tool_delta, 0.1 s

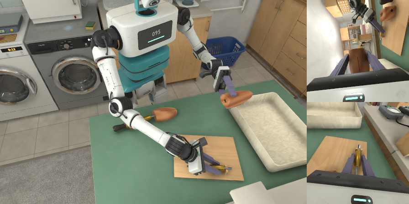R 281 837 379, 76 65 -4, -5 0 -100, 29. L 347 649 610, 5 -1 -100, 0 100 -1, 70. Base. Camera 1687, 0 74 68, 100 0 0

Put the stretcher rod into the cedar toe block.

R500499501500500500471 L500499500500500500490 B500500500
